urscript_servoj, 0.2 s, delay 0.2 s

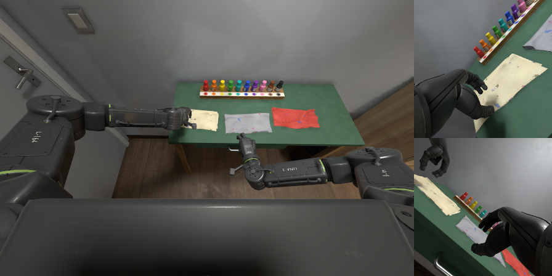R joints 44 47 -111 113 -43 -78 116, 419 -150 873, 55 3 -83, 83 5 55, 34, tips 13 16 105, 20 63 106, 5 63 106, -8 34 55, -18 33 50. L joints 70 33 -111 94 17 -50 92, 541 97 877, 9 -1 -100, -98 16 -9, 34, tips 13 -16 104, 20 -63 105, 5 -63 105, -8 -34 55, -18 -33 50. Torso joints 842. Base. Head 0 62. Camera 118 0 1493, 47 0 -88, 0 -100 0
servoj([0.7685, 0.8153, -1.9383, 1.9807, -0.7483, -1.3584, 2.0244]) # right
rq_move(146) # right
set_thumb([0.013, 0.016, 0.105]) # right
set_index([0.020, 0.063, 0.106]) # right
set_middle([0.005, 0.063, 0.106]) # right
set_ring([-0.008, 0.034, 0.055]) # right
set_little([-0.018, 0.033, 0.050]) # right
servoj([1.2184, 0.5690, -1.9430, 1.6449, 0.3024, -0.8739, 1.6021]) # left
rq_move(146) # left
set_thumb([0.013, -0.016, 0.104]) # left
set_index([0.020, -0.063, 0.105]) # left
set_middle([0.005, -0.063, 0.105]) # left
set_ring([-0.008, -0.034, 0.055]) # left
set_little([-0.018, -0.033, 0.050]) # left
set_torso([0.842])
set_base([0.000, 0.000, 0.0000])
set_head([0.0016, 1.0818])

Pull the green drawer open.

servoj([0.4260, 0.8240, -1.7273, 1.8120, -1.2374, -1.4382, 2.1571]) # right
rq_move(152) # right
set_index([0.020, 0.061, 0.106]) # right
set_little([-0.017, -0.033, 0.050]) # left
set_base([0.000, 0.000, -0.0002])
set_head([0.0006, 1.0816])
